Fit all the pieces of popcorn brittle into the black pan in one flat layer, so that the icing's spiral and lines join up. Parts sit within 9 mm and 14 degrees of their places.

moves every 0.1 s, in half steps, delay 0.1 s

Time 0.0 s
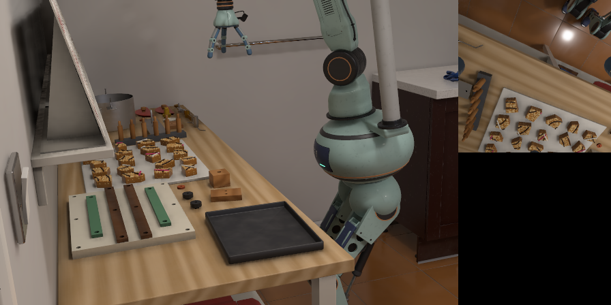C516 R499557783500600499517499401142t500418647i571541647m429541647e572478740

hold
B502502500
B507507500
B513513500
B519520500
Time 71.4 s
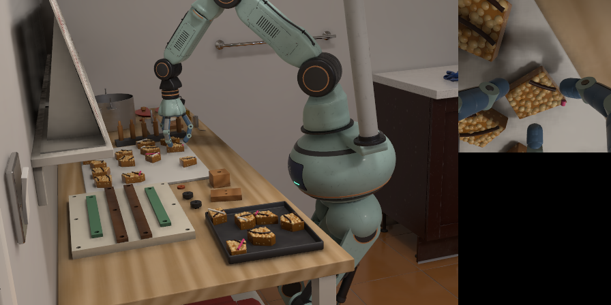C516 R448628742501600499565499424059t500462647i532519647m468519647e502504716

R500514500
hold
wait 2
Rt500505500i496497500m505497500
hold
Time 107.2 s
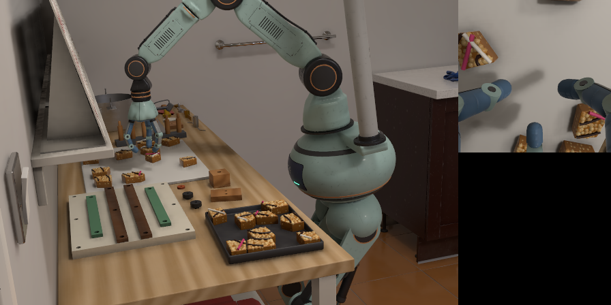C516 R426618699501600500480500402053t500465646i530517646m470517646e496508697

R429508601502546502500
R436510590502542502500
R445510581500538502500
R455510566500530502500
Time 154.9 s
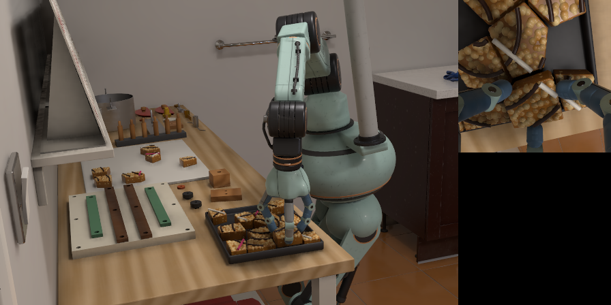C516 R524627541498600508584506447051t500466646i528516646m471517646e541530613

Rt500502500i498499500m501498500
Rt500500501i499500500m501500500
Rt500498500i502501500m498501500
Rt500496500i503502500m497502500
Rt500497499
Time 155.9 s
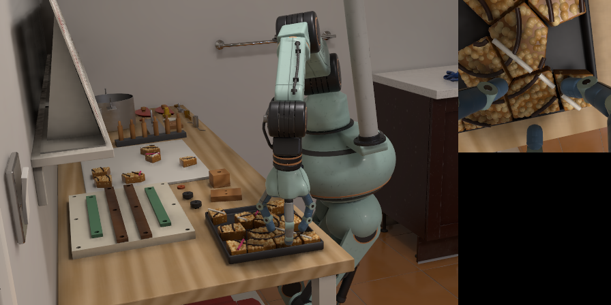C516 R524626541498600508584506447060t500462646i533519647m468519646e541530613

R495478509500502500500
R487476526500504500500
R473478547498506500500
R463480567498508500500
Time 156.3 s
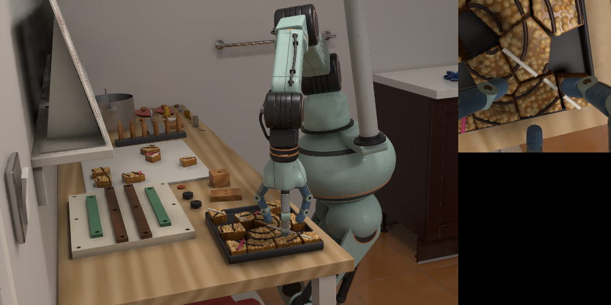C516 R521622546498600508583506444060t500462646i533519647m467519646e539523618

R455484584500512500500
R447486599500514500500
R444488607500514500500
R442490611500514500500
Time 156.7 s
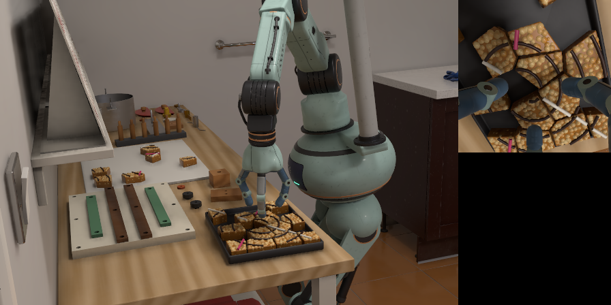C516 R509619567499600507577505436060t500462646i533519647m467519646e533508631

R442492609500514500500
R442494609500514502500
R442496609500514502500
R442496611500516500500
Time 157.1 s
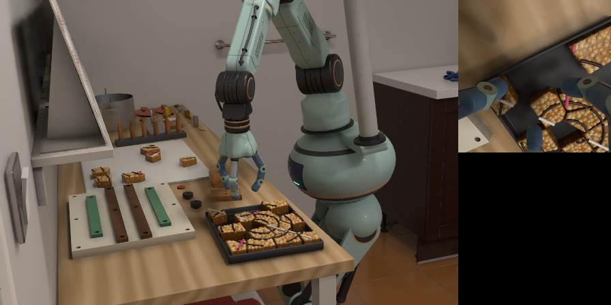C516 R497617592499600505569505428060t500462646i533519647m467519646e528498646

R444496609500516500500
R442496607500514502500
R442498607500514502500
R442498609500514500500
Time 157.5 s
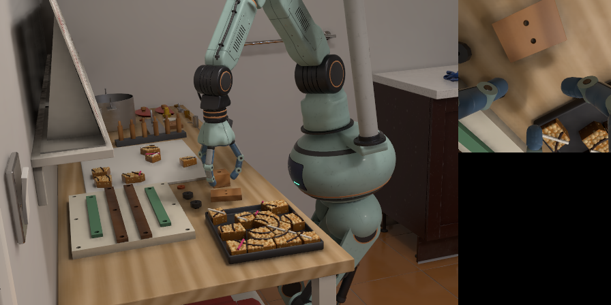C516 R484617616499600504561504420060t500462646i533519647m467519646e524493660

R442498609500514500500
R442500609500514500500
R442500609502514502500
R442500609502516502500
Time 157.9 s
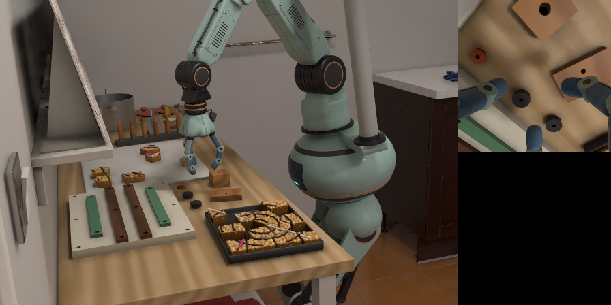C516 R471617640500600503552503414060t500462646i533519647m467519646e520491671

R442502609500516500500
R442502609500514500500
R442502609500514502500
R442502609500514502500
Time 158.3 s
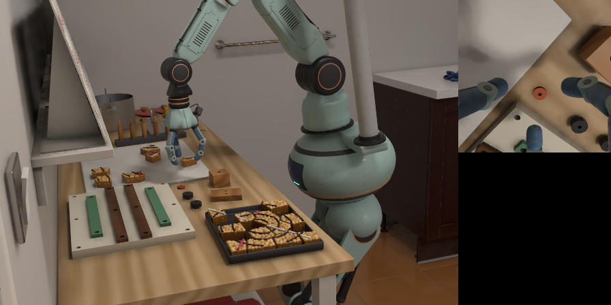C516 R458617664500600502541502409060t500462646i533519647m467519646e515492681

R442504609500514500500
R442506609500516500500
R442506609502516502500
R444506607502514502500
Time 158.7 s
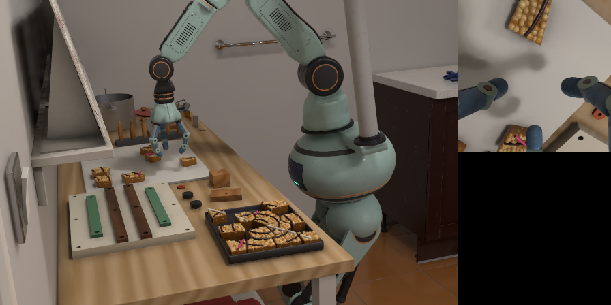C516 R446618689501600501530501405060t500462646i533519647m467519646e508496691

R445508603500514500500
R452508592500512500500
R459508577500510502500
R467508560500508502500
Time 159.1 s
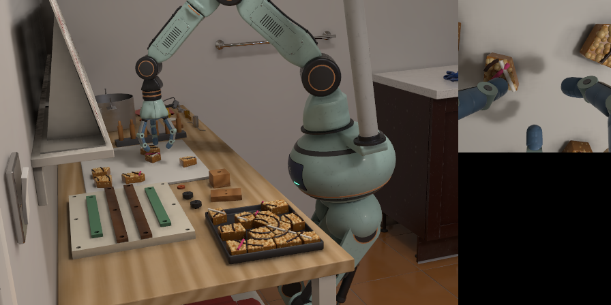C516 R435620709501600500521500402060t500462646i533519647m467519646e501502700

R477508543502506500500
R485506530502504500500
R492502517
hold
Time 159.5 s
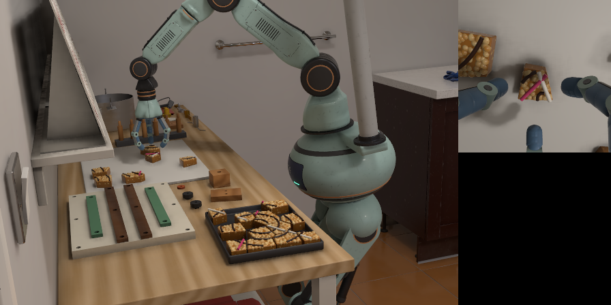C516 R431621716501600500518500402060t500462646i533519647m467519646e498506703

hold
hold
R502516496498502502500t500504500i496498500m504498500
R504530496
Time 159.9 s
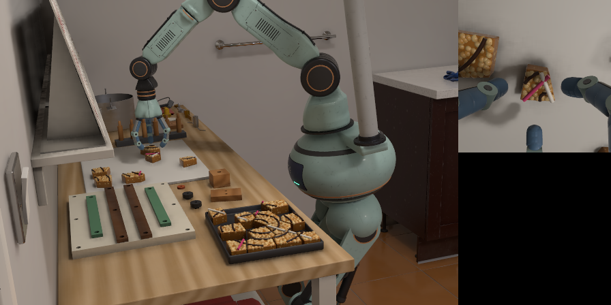C516 R431622716500600500518500402059t500462646i533519647m467519646e498506703

R504536498i496498500m504498500
R502534498t500500501i499499500m501499500
R500526498t500502500i496498499m504498499
R500514500t500502500i499499500m501499500
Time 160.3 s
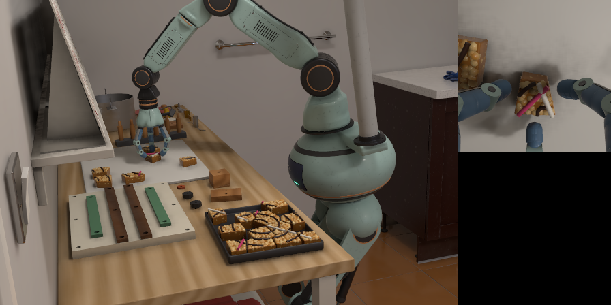C516 R432629716500600500517500402052t500465647i529517646m471517646e495509703

Rt500503499i496498499m504498499
R500502500t500499500i501500500m499501500
Rt500502499i497498499m503498499
R500500500t500499501i501501501m499501501
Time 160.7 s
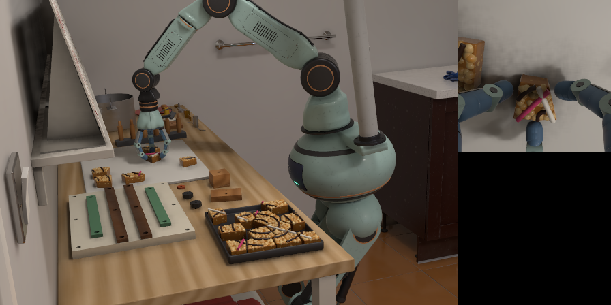C516 R432630716500600500517500402046t500468646i527515646m473515646e495509704

Rt500502500i497498500m503498500
Rt500503501i497499501m503499501
Rt500504500i496498500m504498500
R500500500500498500500t500504500i496498500m503498500
R500498500t500505500i497498500m503498500
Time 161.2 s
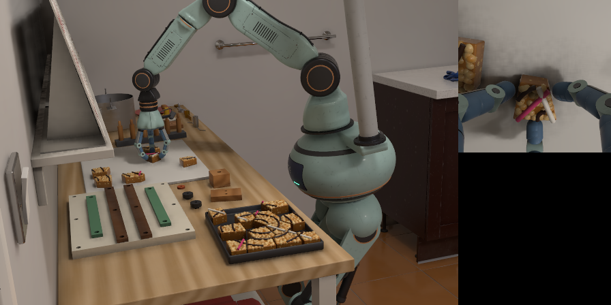C516 R432630716500600500518500402040t500471646i524514646m476514646e495509704

R500494500
R500486500t500502499i497498499m504498499
R500474500i496497498
R502466496
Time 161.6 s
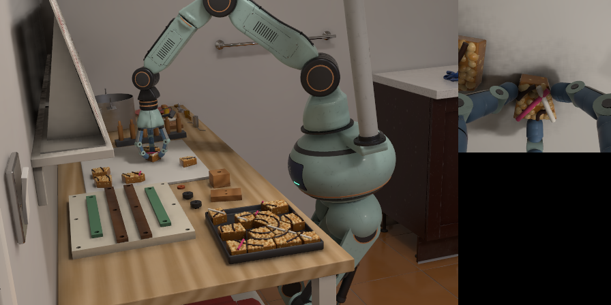C516 R432627716500600500518500402038t500472647i523514647m477513647e496508703

R509470477500494498500
R521474453500488498500
R532482432500484500500i497499499
R539486417500480500500
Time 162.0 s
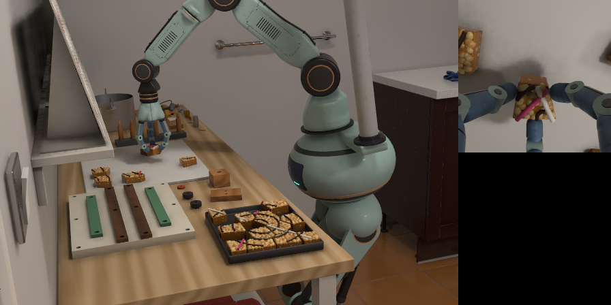C516 R435621709500600500524500403037t500472646i522513646m477513647e501502699

R545488402500476500500
R550490394500474500500
R554492389498474498500
R553494387498472498500
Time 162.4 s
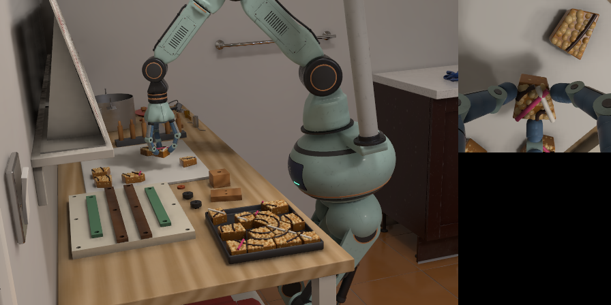C516 R445619687500600500541500409037t500472646i522513646m477513647e509496689

R553494387500472500500
R551494387500472500500
R552496389498472498500
R553496387498474498500
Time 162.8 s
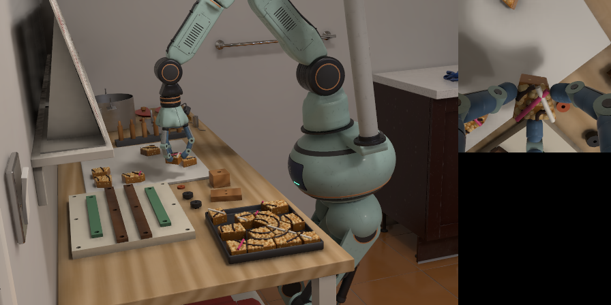C516 R457618662500600501560501420037t500472646i522513646m477513647e515492679

R552498389498474498500
R554498389498474498500
R554498389498472498500
R552500389498472500500
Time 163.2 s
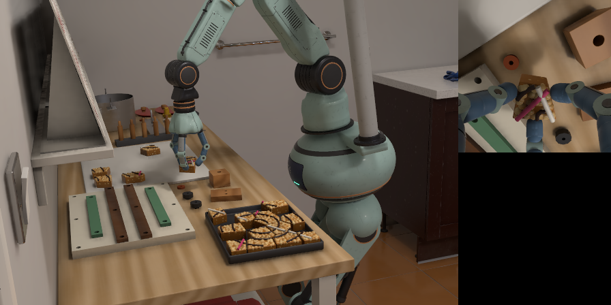C516 R469617637500600500575500434037t500472646i522513646m477513647e520492669

R552500389498474500500
R553500387498474498500
R551500387498472498500
R552502389500472498500
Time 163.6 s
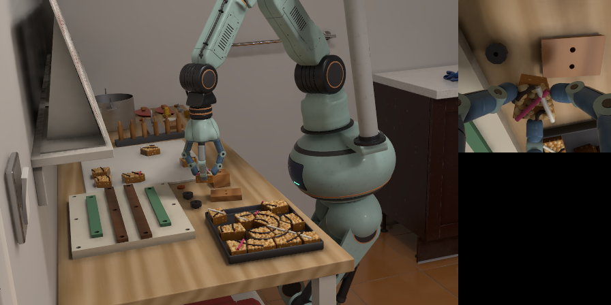C516 R481617613500600500587500451037t500472646i522513646m477513647e523495658

R553502387500474500500
R553502387498474500500
R553504387498472500500
R552506391498472498500
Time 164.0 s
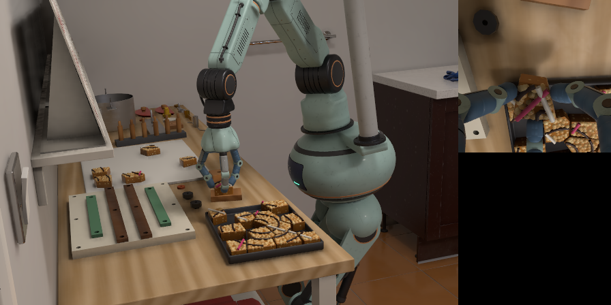C516 R493617588500600501595500470037t500472646i522513646m477513647e527501644

R547506400498476498500
R541506415498480500500
R532506432498484500500
R524504447498486500500
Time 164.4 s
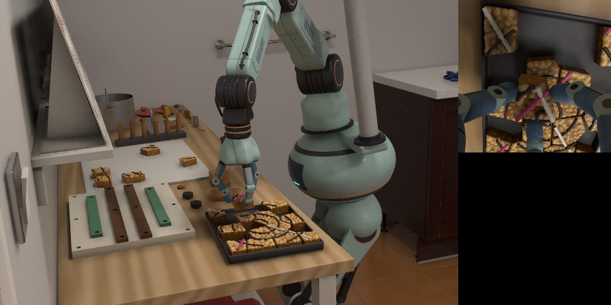C516 R503618567500600500599500487037t500472646i522513646m477513647e530509633

R516504464498490500500
R511504477
R505502489500498500500i498498499
hold
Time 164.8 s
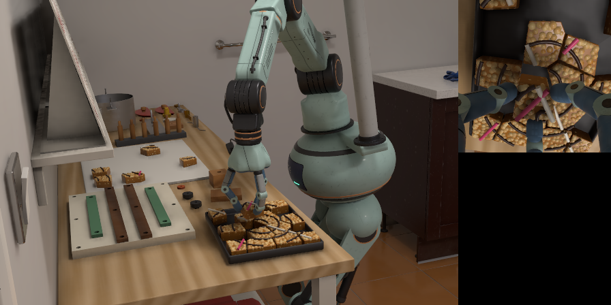C516 R506619560500600500600500493037t500472646i522513646m477513647e532512629

hold
hold
R498512502
R498524502498500500500
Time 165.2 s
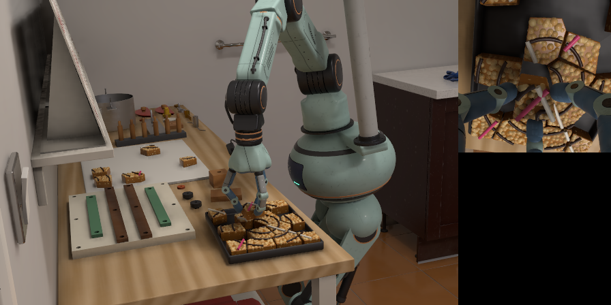C516 R506620560500600500600500493037t500472646i523513646m478513646e531512629

R498526502
R498520500
R500514500
R500508500
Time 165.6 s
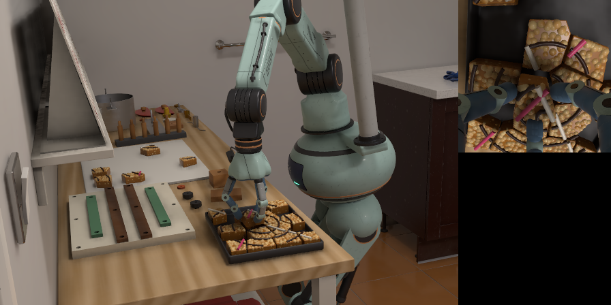C516 R505625561500600499600500493037t500472646i523513646m478513646e531514628

R502506500
R502506500
R500504500
hold
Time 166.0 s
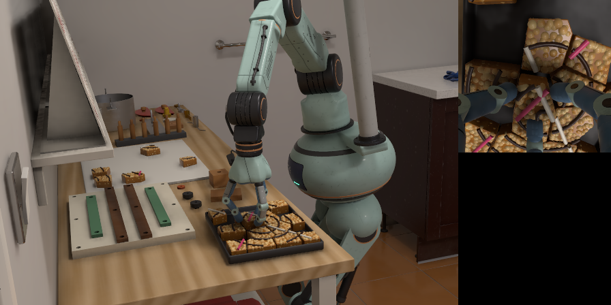C516 R506626560500600499600500493037t500472646i523513646m478513646e530514628

hold
hold
Rt500501500i499499500m501499499
Rt500499500i499500500m501500500
Rt500498500i502501500m498501500
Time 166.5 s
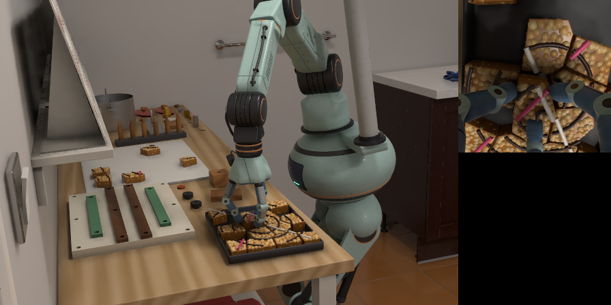C516 R506626560500600499600500493038t500471646i523513647m478513646e530514628

Rt500497500i503502500m497502500
hold
Rt500499500i503502500m496502500
hold
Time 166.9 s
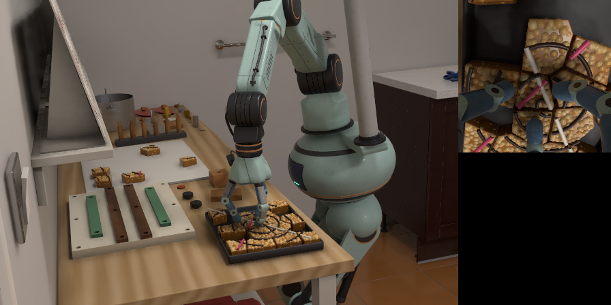C516 R506626560500600499600500493045t500469646i526515647m475515646e530514628

hold
R500496500
R500486500
R493478509500502500500
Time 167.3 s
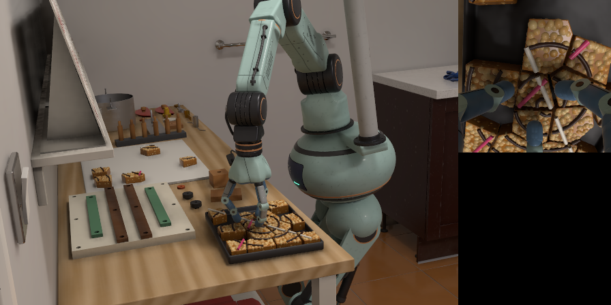C516 R506625561500600499600500493047t500469646i527515646m473516647e531514628

R482474522500508500500
R467474542500516500500
R451478560502522498500
R436484578502528498500
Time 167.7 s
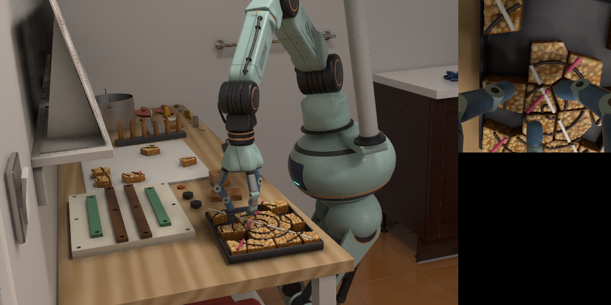C516 R499620569500600499598500483047t500469646i527516646m472516647e528508635

R426488591500534500500
R421488598500536500500
R421490600502536500500
R421494598502536500500
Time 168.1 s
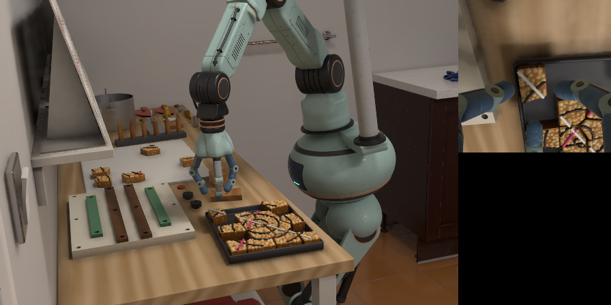C516 R482617590501600499590499457047t500469646i527516646m472516647e521502647

R421496598502538500500
R421498598502536500500
R421500600502536502500
R419500600502538502500
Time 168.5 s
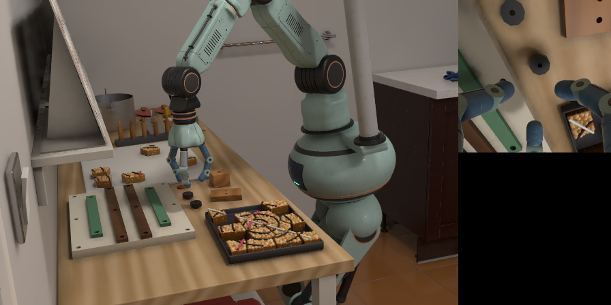C516 R464617612501600499575499433047t500469646i527516646m472516647e515500658

R419500600502538500500
R419502600502536500500
R421504600502536502500
R421506600502536502500
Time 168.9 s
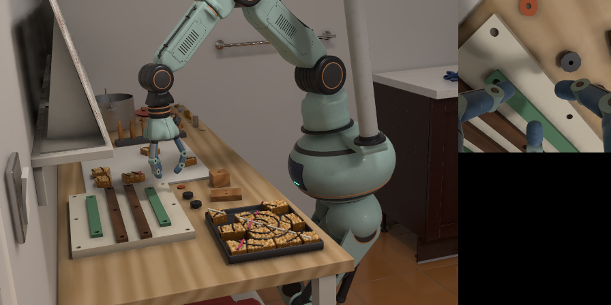C516 R446617634501600500553499415047t500469646i527516646m472516647e507502667

R421508598500536500500
R426510593500536500500
R433510584502532502500
R445510569502524502500
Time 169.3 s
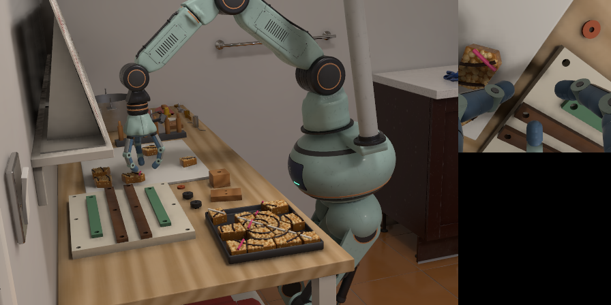C516 R430619654501600500529499404047t500469646i527516646m472516647e498508675

R458510553502520502500
R468508540502516502500
R479506527500510500500
R487504514
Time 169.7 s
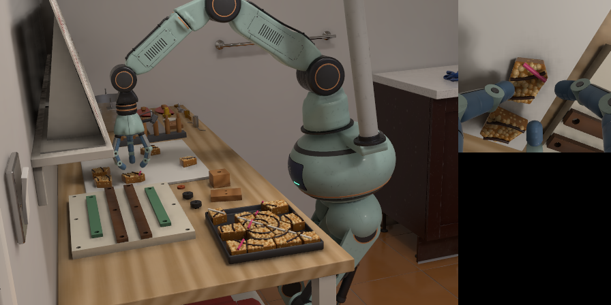C516 R422621664501600500517500401047t500469646i527516646m472516647e494512679

hold
hold
hold
R502508500t500492500i507504500m493504500
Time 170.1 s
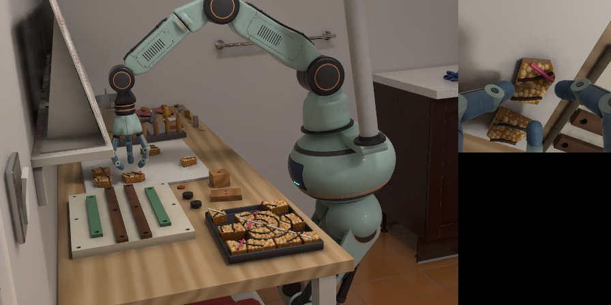C516 R422621664501600500517500401047t500469646i527516646m472516647e493513680

R502516498
R502520498t500493500
R502520498
R502526500i501501500
